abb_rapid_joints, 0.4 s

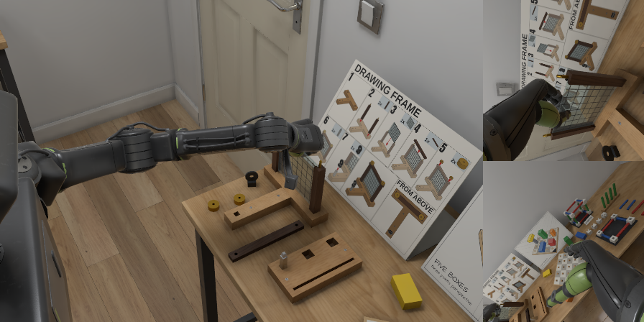R joints 9 72 9 131 -114 56 -69, 470 -267 349, 46 81 -37, 78 -57 -27, 96, tips 15 -12 123, 21 106 124, 4 106 125, -13 107 122, -28 104 102. L joints 56 35 -46 75 13 -76 12, 655 376 153, 5 58 -81, -100 4 -4, 0, tips 15 -38 124, 21 -54 125, 4 -51 125, -12 -49 121, -28 -49 109. Torso joints 443. Base. Camera 199 -535 1052, 24 70 -68, 94 -33 -1
T_ROB_R: MoveAbsJ [8.9,72.1,9.4,130.6,-113.8,55.8,-68.5], vmax, fine, tool0;
T_ROB_R: g_MoveTo 96.0;
T_ROB_R: Set_thumb [14.9,-12.0,123.1];
T_ROB_R: Set_index [21.1,105.6,124.2];
T_ROB_R: Set_middle [3.9,106.3,125.3];
T_ROB_R: Set_ring [-12.5,106.7,121.6];
T_ROB_R: Set_little [-28.1,104.4,102.2];
T_ROB_L: MoveAbsJ [56.3,34.8,-45.8,74.8,12.8,-75.8,12.2], vmax, fine, tool0;
T_ROB_L: g_MoveTo 0.0;
T_ROB_L: Set_thumb [15.4,-38.0,123.9];
T_ROB_L: Set_index [21.0,-53.7,125.2];
T_ROB_L: Set_middle [3.9,-51.5,125.2];
T_ROB_L: Set_ring [-12.4,-49.4,121.5];
T_ROB_L: Set_little [-27.6,-49.2,109.4];
Set_torso [442.9];
Set_base [0.0,0.0,0.0];

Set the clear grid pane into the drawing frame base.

T_ROB_R: MoveAbsJ [8.8,72.1,9.5,130.6,-113.9,55.8,-68.6], vmax, fine, tool0;
T_ROB_L: MoveAbsJ [56.3,34.8,-45.8,74.9,12.8,-75.8,12.3], vmax, fine, tool0;
T_ROB_L: g_MoveTo 4.6;
T_ROB_L: Set_thumb [15.5,-34.4,123.9];
T_ROB_L: Set_index [20.6,-56.8,125.1];
T_ROB_L: Set_middle [3.8,-54.5,125.2];
T_ROB_L: Set_ring [-12.5,-53.5,121.6];
T_ROB_L: Set_little [-27.6,-53.2,109.4];
